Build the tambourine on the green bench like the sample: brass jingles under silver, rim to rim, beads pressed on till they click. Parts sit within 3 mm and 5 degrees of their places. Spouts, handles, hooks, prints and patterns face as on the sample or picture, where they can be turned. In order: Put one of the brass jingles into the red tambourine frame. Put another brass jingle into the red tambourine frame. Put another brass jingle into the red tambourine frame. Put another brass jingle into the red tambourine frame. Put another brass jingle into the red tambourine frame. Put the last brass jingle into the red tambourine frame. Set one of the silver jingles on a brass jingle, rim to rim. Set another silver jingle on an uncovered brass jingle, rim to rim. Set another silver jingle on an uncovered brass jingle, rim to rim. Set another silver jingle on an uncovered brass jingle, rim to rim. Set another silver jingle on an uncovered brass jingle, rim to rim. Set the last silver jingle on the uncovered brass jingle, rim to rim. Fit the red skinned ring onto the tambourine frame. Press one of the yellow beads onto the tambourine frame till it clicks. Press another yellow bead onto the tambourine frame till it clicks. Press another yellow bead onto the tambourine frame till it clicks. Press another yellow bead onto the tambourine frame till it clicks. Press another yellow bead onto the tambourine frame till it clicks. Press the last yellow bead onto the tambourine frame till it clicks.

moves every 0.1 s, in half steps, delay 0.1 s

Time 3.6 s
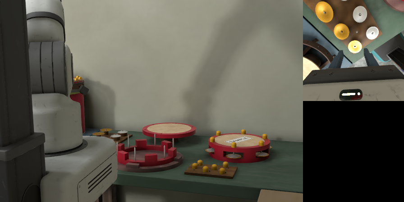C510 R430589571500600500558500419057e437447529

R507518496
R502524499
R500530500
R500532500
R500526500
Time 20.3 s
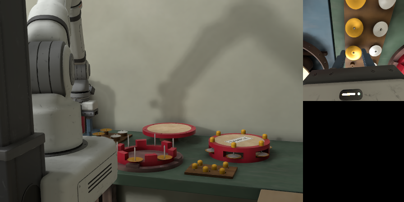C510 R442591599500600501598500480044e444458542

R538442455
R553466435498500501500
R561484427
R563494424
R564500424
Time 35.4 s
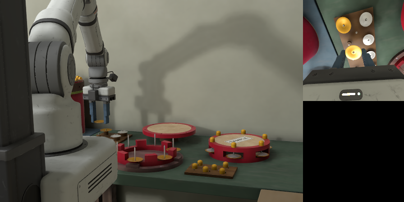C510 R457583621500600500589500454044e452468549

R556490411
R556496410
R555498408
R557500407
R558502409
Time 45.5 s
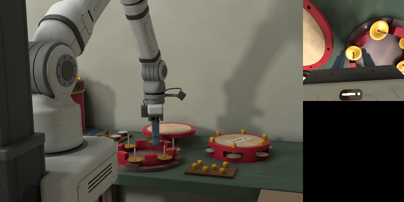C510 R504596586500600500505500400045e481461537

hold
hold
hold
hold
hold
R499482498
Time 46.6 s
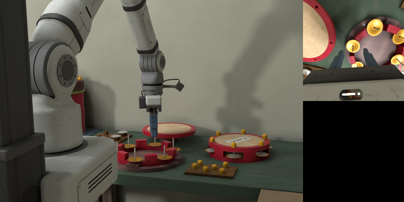C510 R498583584500600500510500400052e475451530

R406486466500476500500
R402496467500472500500
R401500465498470501500
R401500465498468501500
R403502465501470502500
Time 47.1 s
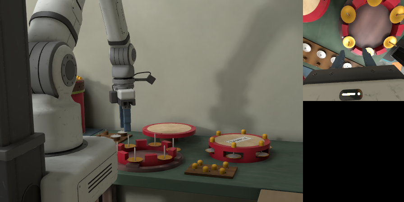C510 R472581574501600500535500406049e461444525

R403506465501470502500
R406518466500472500500
R413532470500476500500
R437538478499484502500
R462536485499490502500
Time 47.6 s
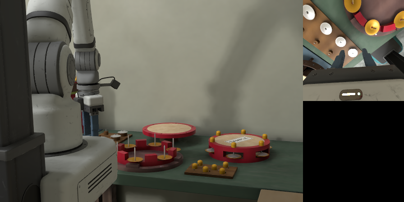C510 R450586566501600500555500417049e449444527

R483524493500494500500
R493508498
hold
hold
hold
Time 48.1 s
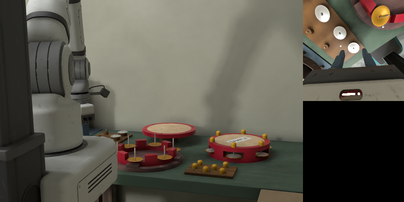C510 R447590565500600500558500419049e447445529

hold
R502512499
R501526498
R499534498
R500534500
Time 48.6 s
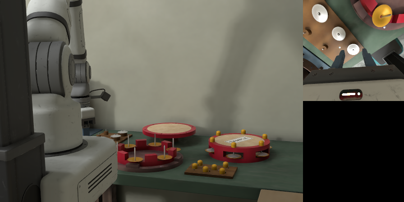C510 R447595565500600500558500419049e447448532

R500526500
R500516500
hold
hold
R500500500500500500485
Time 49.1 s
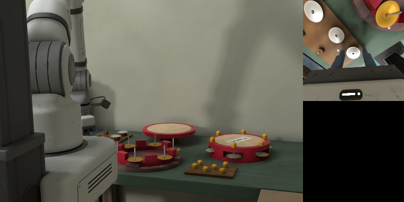C510 R447599565500600500558500419049e447451535

hold
hold
hold
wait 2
R500496500500500500495
R500478500
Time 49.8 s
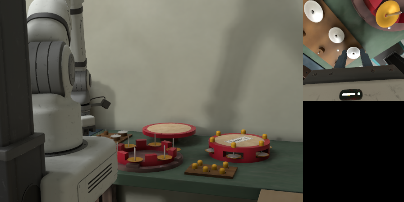C510 R447598565500600500558500419037e447451535

R503456497500502500500
R520432490500510500500
R538422482500520500500
R565442467500530500500
R585472457498536501500
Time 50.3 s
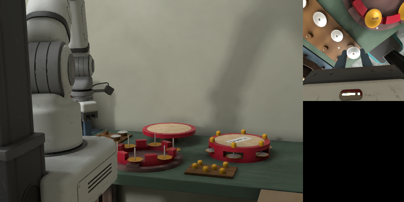C510 R453584562500600501549500413037e452440521

R595492456500538500500
R597498455500540500500
R596500452500538500500
R597502454499534498500
R581508463499528498500
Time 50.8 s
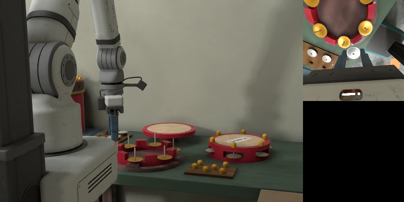C510 R478582550499600501516501401037e468437514

R558512472499518498500
R531508484499508498500
hold
R500500500
hold
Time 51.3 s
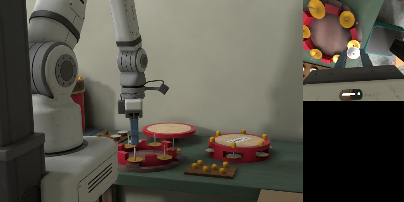C510 R489583545500600500505500400037e473438513

R500502500
R499506498
R499512498
R502518499
R500524500
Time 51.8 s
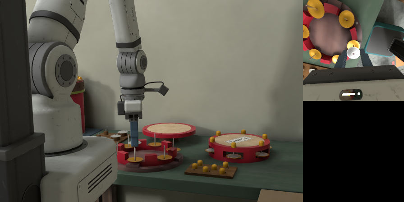C510 R489586545500600500505500400037e474440515

R500530500
R500534500
R500532500
R500528500
R500518500
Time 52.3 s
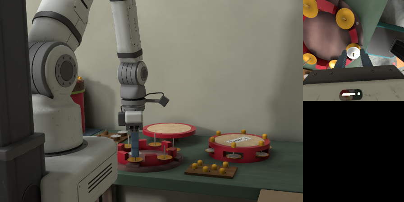C510 R489594545500600500505500400037e477446522

R500510500500500500510
R500504500
hold
hold
hold
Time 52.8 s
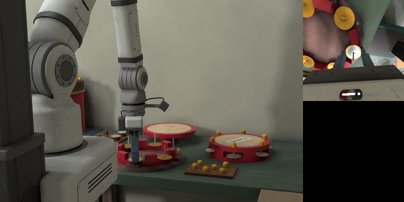C510 R489595545500600500505500400047e478447523

R500500500
hold
hold
R500480500
R498458501
R490440507500496500500
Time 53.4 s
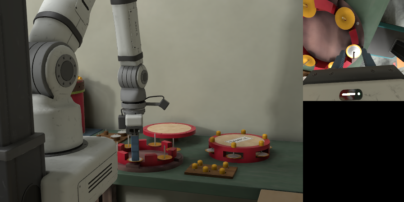C510 R488590545500600500505500400047e476444520

R477436520500490500503
R455452543500480500500
R436474564500472500500
R428490572500466500500
R427498570500462500500
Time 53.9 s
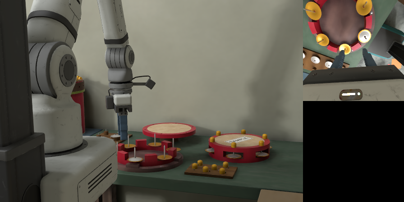C510 R474581559501600500528500404050e464439517

R429502568501462502500
R429506570501462502500
R429518568500464500500
R432530565500466500500
R448538549501474502500
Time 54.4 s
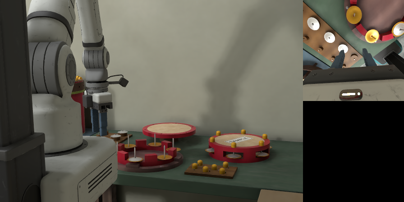C510 R457585575501600500556499417050e453445529

R468540531501484502500
R486524515500492500500
R495508506
hold
hold
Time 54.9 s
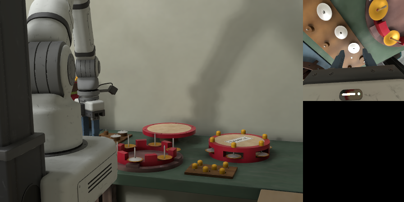C510 R452590580500600500563499422050e450450534

R501510498
R501524496
R501532498
R500534500
R500526500
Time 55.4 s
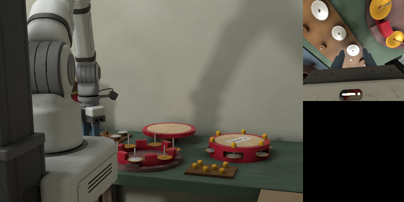C510 R452597579500600499563499422050e451454538

R500514500
R500506500
hold
hold
R500498500500500500484
hold
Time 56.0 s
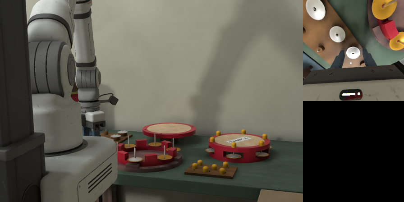C510 R452598579500600500563499422050e451456539

hold
hold
hold
hold
R499496498500500500496
R499482498
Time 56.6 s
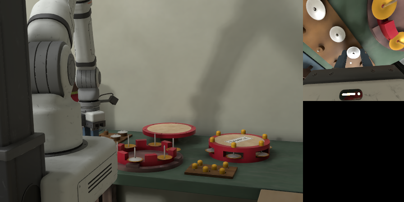C510 R452598579500600500563499422037e451455539

R503462497
R514438491500496500500
R531424484500490500500
R556440470500486500500
R577466458500484500500
